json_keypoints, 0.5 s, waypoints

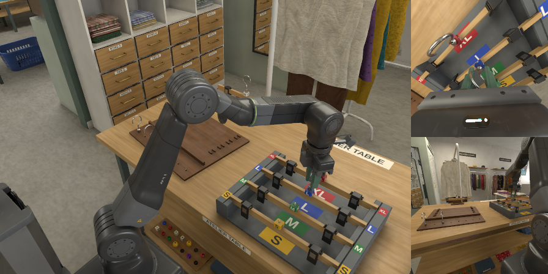R 546 -333 132, 0 0 -100, -64 -77 0, 24. Base. Camera -177 -564 834, 59 54 -59, 65 -76 -5
{"arm": {"points": [546.0, -332.6, 252.3, 560.1, -316.0, 132.3, 532.3, -349.6, 132.3]}, "base": [0.0, 0.0, 0.000]}

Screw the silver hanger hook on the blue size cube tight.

{"arm": {"points": [545.9, -333.0, 252.5, 555.7, -331.6, 132.5, 535.8, -333.7, 132.5]}}
